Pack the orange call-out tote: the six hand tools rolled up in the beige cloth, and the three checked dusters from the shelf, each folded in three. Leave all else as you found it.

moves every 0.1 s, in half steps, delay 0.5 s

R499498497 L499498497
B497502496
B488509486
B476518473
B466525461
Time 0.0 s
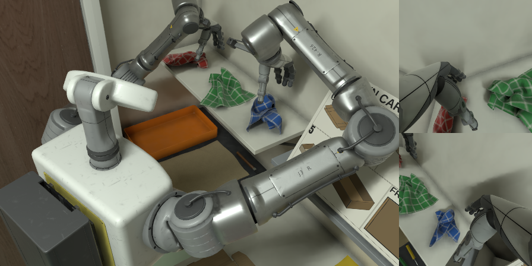C540 R550654482500600500565500576104t509490633i525612635m507613635r489613631e584627396 L508665561500600500434500424104t509510633i525388635m506387635r489387631e434681537

B459531452
R490496497 B455536446
B453538444
B455535446
B460531452
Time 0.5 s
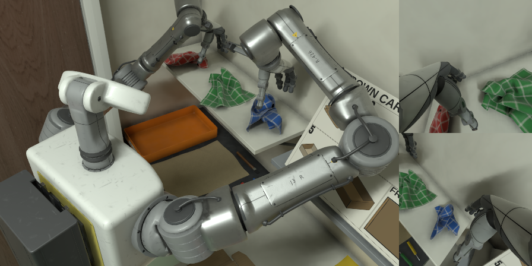C540 R546654472499600500571501571104t509490633i525612635m507613635r489613631e573626383 L511666553500600500429500429104t509510633i525388635m506387635r489387631e434681535

B467525461
B477517473
B489508487
hold
hold
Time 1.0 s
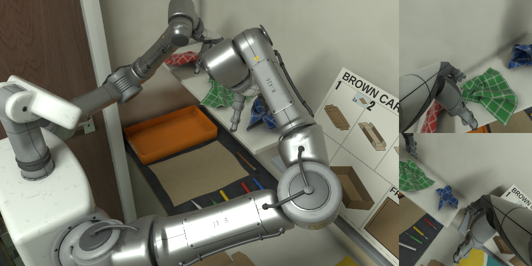C540 R529654445500600500583500555104t509490633i525612635m507613635r489613631e539627353 L510665532500600500417500445104t509510633i525388635m506387635r489387631e433681529

hold
hold
hold
hold
hold
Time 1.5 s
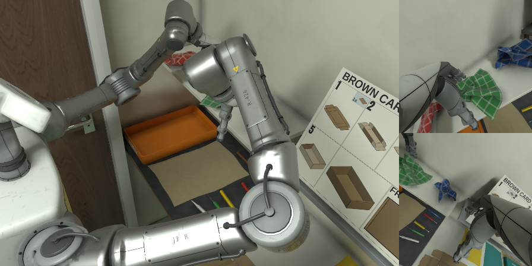C540 R525655439500600500586501551104t509490633i525612635m507613635r489613631e530627347 L511666527500600500414500449104t509510633i525388635m506387635r489387631e433681527

hold
hold
hold
Li499500500m500504500
Li497500500m499525496r499517501
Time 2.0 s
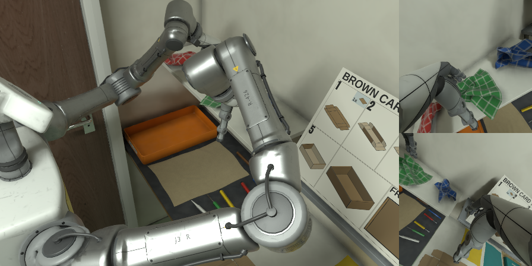C540 R524654439500600500586500551104t509490633i525612635m507613635r489613631e530627346 L510665527500600500414500449104t509510633i525388635m506387635r489387631e432681527

Li494500500m499554477r499546491
Li493500500m500556458r500566460
Lm501534455r501548443
Lm501512472r502520453
Lr501502479
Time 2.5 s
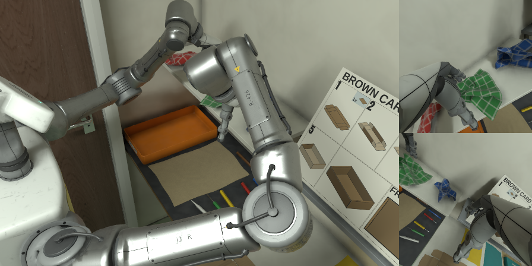C540 R524654439500600500586500551104t509490633i525612635m507613635r489613631e530627346 L510665527500600500414500449104t509510633i524387635m506390635r489387631e432681527

Lm500501494r500500494
Lr500500498
L498496496503498499500
L501488491508494495500e494490506
L501476482517490487500e485478514
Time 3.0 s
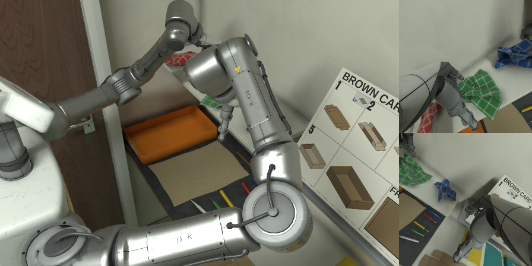C540 R524654439500600500586500551104t509490633i525612635m507613635r489613631e530627346 L510665527500600500414500449073t509510633i517389635m506452585r489457573e432681527

L501468471526488480500e476466521
L501470456530486474500e466458526
L498478445530488469500e460450527
L490494438528496468500e453448528
L482512433523502469500e443446529
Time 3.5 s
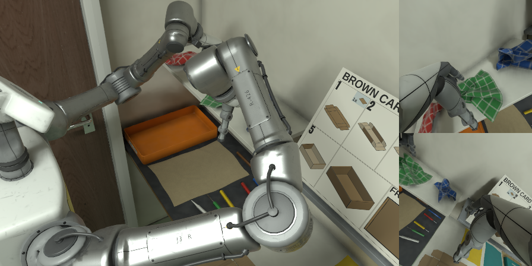C540 R525654439500600500586500551104t509490633i525612635m507613635r489613631e530627346 L511663525504600506416507445073t509510633i517389635m506453581r489457571e431679529

L471530431515508472500e439450528
L497498501500500500500
hold
L498502499
hold
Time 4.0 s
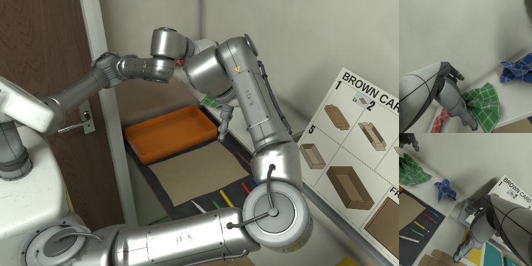C540 R524654439500600500586500551104t509490633i525612635m507613635r489613631e530627346 L511659514527591532427540445073t509510633i517389635m506453581r489457571e422668535

hold
hold
Le510520495
Le529552482
R498500499 Le543574472
Le547576465
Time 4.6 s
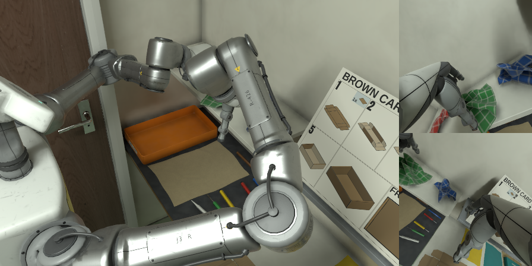C540 R524654439500600500586500551104t509490633i525612635m507613635r489613631e530627347 L511660512529590533427543446073t509510633i517389635m506453581r489457571e420666536

Le548576459
Le549568453
Le535544465
hold
hold
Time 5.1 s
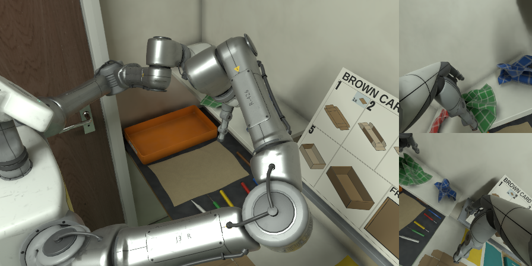C540 R525654439500600500586500551104t509490633i525612635m507613635r489613631e530627346 L511660512529590532427543446073t509510633i517389635m506453581r489457571e427679531

hold
hold
L497504489503500495500t501496501i500502501
L495510478506500490500t501493501i499506501
L492516470508502486500t501490500i499509500
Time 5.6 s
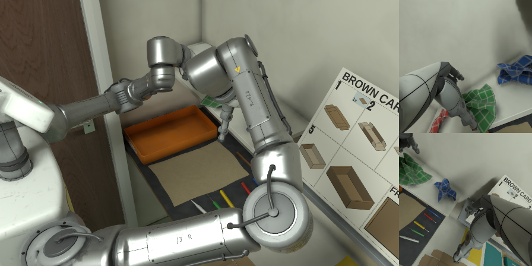C540 R524654439500600500586500551104t509490633i525612635m507613635r489613631e530627347 L511660512529590533427543446073t509510633i517389635m506453581r489457571e434689524

L493518465509502485500t502490500i500510500
L492520463510502483500t502490500i500509500
L492520463510502483500t502490497i500509497
L496512476506502490500t502490493i500510492
Lt503490490i500510490
Lt502490491i500509491
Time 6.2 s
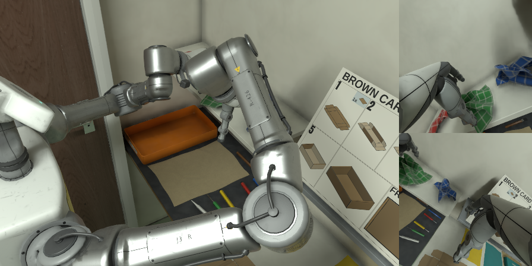C540 R525654439500600500586500551104t509490633i525612635m507613635r489613631e530627346 L510662508535587536430550448062t510503634i516396636m506453581r489457571e433692524

Lt502490495i501510496
Lt501492498i501510498
L497498498i501506500
Lt501497500i501505500
L495498497t500497500i500504500
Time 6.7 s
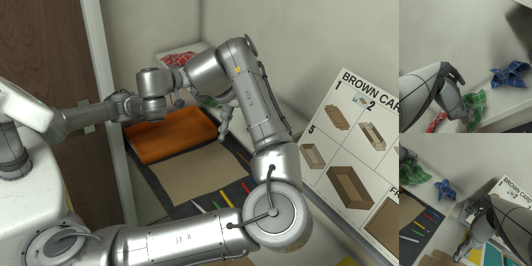C540 R525654439500600500586500551104t509490633i525612635m507613635r489613631e530627347 L510666502545580541436560453034t514484626i516415627m506453581r489457571e431698523

Lt501495500i500504500
hold
L498498499t500498499i500503499
Lt500495499i501507498m500500498r500500498
L498508492t500499500i500501500m501500500r500499500
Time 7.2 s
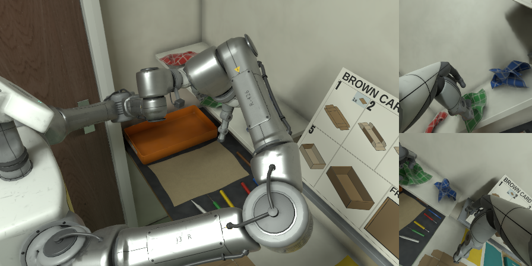C540 R524654439500600500586500551104t509490633i525612635m507613635r489613631e530627347 L509666502544580541436560453019t516475622i518426624m506453580r489457571e431698523

L497526477499500497500i500498501m500500501r500500501
L497544466499500495500r500500501
L498556457500500493500i500499500e491542483
L498564452500502493500e488548481
L498570452499502495500e488552477
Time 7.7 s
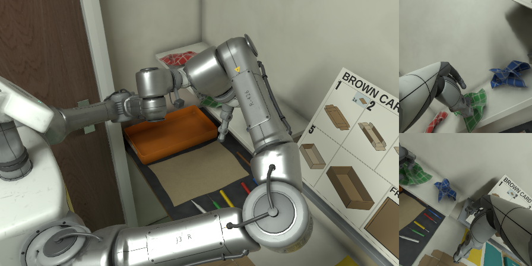C540 R525654439500600500586500551104t509490633i525612635m507613635r489613631e530627347 L509666502544580541436560453012t516470622i518431623m506453580r489457571e431698523

L497572454499500495500e488552477
L495570457e486548477
L494568464498500499500e483544478
L492564470496500502500e485540479
L492562474494500506500e486536480
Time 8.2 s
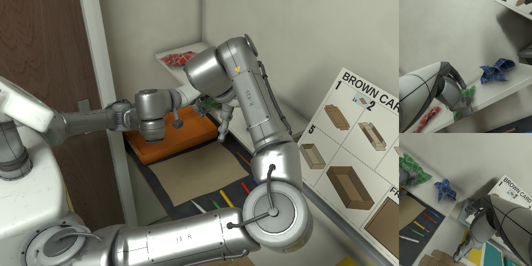C540 R525654439500600500586500551104t509490633i525612635m507613635r489613631e530627346 L509680492549578540438563453012t516469622i518429624m507453581r489457571e429710517

L492558474492500509500e489532479
L491558476490500513500e490530478
L490560478488500516500e490528478
L492560479487498518500e493528477
L492558481485498517500e493526477
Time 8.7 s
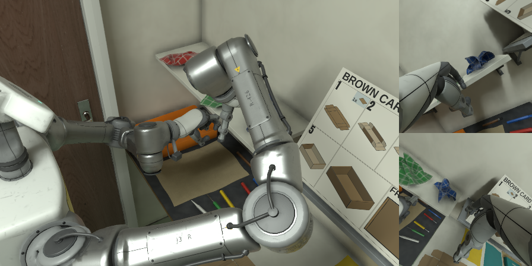C540 R525654439500600500586500551104t509490633i525612635m507613635r489613631e530627347 L508697482550577539440564452012t516469622i518429624m507453581r489457571e426720512

L494558483484500519500
L495556485484500519500
L496556488485500517500
L497554489486500515500
L500556493489498514500e487516490
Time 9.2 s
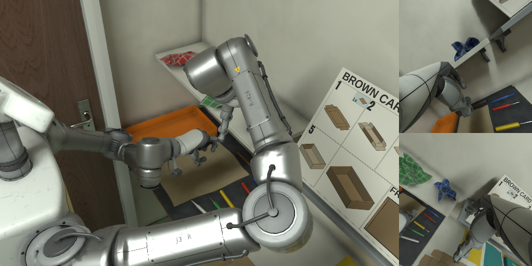C540 R525654439500600500586500551104t509490633i525612635m507613635r489613631e530627347 L506714476540586532433551446012t516469622i518429624m507453581r489457571e424728506

L500558496490498513500
L500560496491500511500
L501560494489500510500
L501562494488498512500
L500562496490498513500e489512491
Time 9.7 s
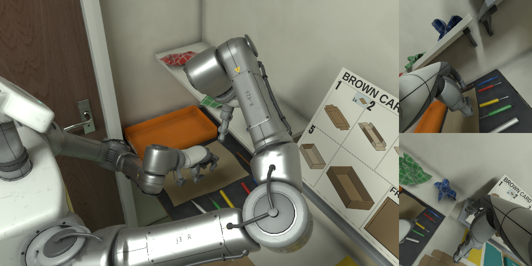C540 R525654439500600500586500551104t509490633i525612635m507613635r489613631e530627347 L505732472524595519426530440012t516469622i518429624m507453581r489457571e420736500

L501560498491500511500e489510496
L501558498489500510500e488510493
L501554498490498508500e490510489
L499548497493498508500
L499540497493500508500
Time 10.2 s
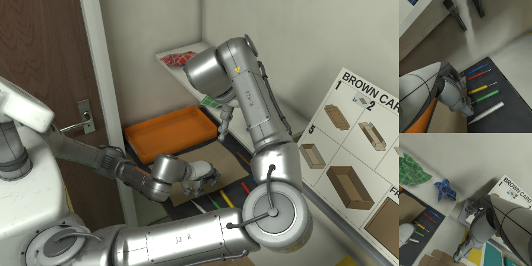C540 R525654439500600500586500551104t509490633i525612635m507613635r489613631e530627347 L505749470512599510424515436012t516469622i518429624m507453581r489457571e416740496

L501530498494500506500
L500520500
L498508499
hold
hold
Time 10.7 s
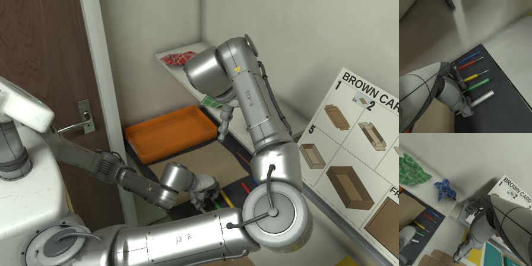C540 R525654439500600500586500551104t509490633i525612635m507613635r489613631e530627347 L506764469502600502424503435012t516469622i518429624m507453581r489457571e413743494

L495506501
L493514503
L492520505
L491524507
L491524504
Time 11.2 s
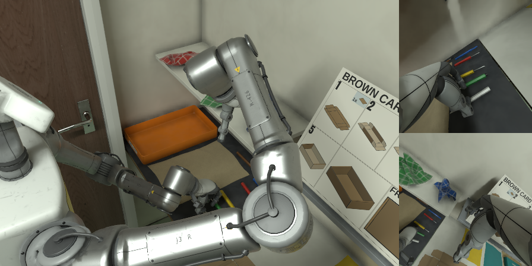C540 R525654439500600500586500551104t509490633i525612635m507613635r489613631e530627347 L506768469500600500424501435012t516469622i518429624m507453581r489457571e412744493

L493522503
L496520502e495500504
L497518501
L497514501
L498510499
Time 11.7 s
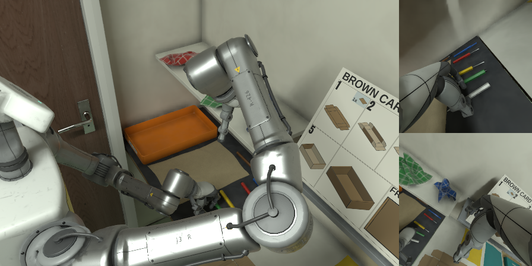C540 R525654439500600500586500551104t509490633i525612635m507613635r489613631e530627347 L505773470500600500424500435012t516469622i518429624m507453581r489457571e409745493

L498506499
L497504498499500502500
hold
L498504499
Lt500499500
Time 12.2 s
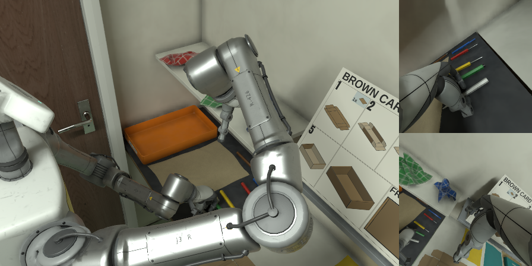C540 R525654439500600500586500551104t509490633i525612635m507613635r489613631e530627347 L504778470501600500424501435012t516469622i518430623m507453581r489457571e407746494

Lt501496500i500504501
hold
Lt500496500
Lt501496500i501505500
Lt501496500
Lt501496500
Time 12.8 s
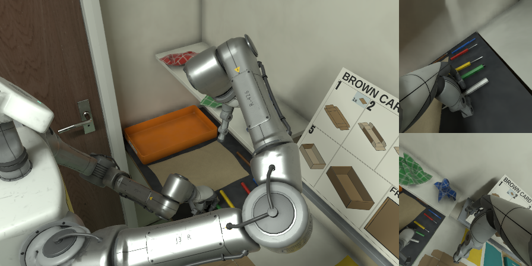C540 R524654439500600500586500551104t509490633i525612635m507613635r489613631e530627347 L504778470500600500424500435012t516469622i518430623m507453581r489457571e407746494

Lt501496500i500504500
Lt501496501i500504501
Lt501496500
Lt500499500i499500500
Lt500497498i500503498m500500498r500500498
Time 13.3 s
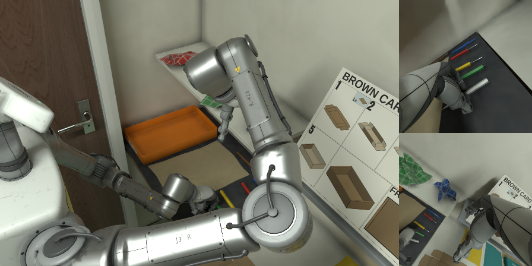C540 R525654439500600500586500551104t509490633i525612635m507613635r489613631e530627347 L504778471500600500424501435004t517463622i519433623m507453580r489457571e407746494

Lt500496498i501504498m500500496r500500497
Lr500500497
Lm500500497r500500497
Lt500497499m500500497r500500497
Lt500497499m500500497r500500497
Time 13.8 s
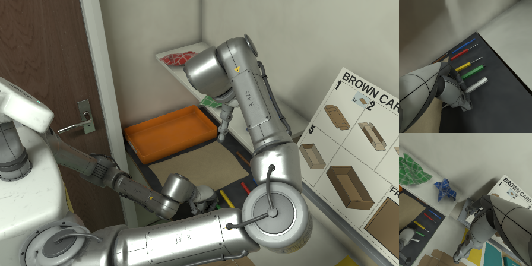C540 R524654439500600500586500551104t509490633i525612635m507613635r489613631e530627347 L504778470500600500424500435000t518459623i519435623m507453580r489457571e407746494

Lt500497499m500500497r500500497
L497498498t500497499m500500497r500499497
L497490498
L498484499i500504499m500499497
L498480499t500497499r500499499
